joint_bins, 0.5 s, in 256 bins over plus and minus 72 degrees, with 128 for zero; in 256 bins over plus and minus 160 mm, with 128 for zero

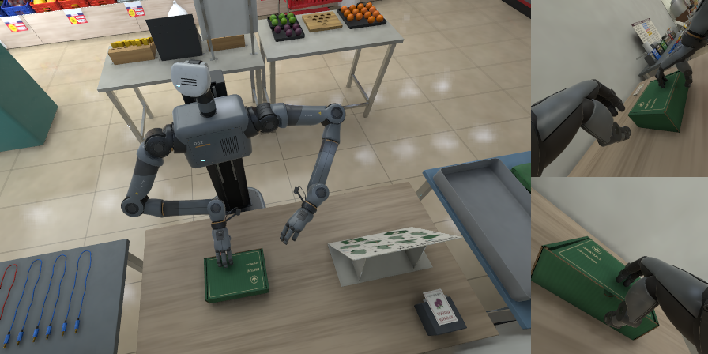R joints 25 45 -75 121 -23 -83 95, 474 -71 860, 35 -4 -94, 93 -10 35, 64, tips 17 7 124, 27 86 124, 6 89 125, -16 86 121. L joints 6 86 -39 119 -4 14 66, 497 186 960, 32 -42 -85, -52 67 -52, 31, tips 17 -23 123, 26 -70 125, 6 -71 124, -13 -40 67. Torso joints 675. Base. Camera 846 36 1975, -54 12 -83, 26 96 -4

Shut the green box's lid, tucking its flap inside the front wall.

130 130 129 134 132 124 126 164 128 128 128 128 129 128 128 125 128 128 128 128 128 128 128 128 128 128 128 83 128 128 128 128 128 128 128 128 128 128 128 128 128 128 128 128
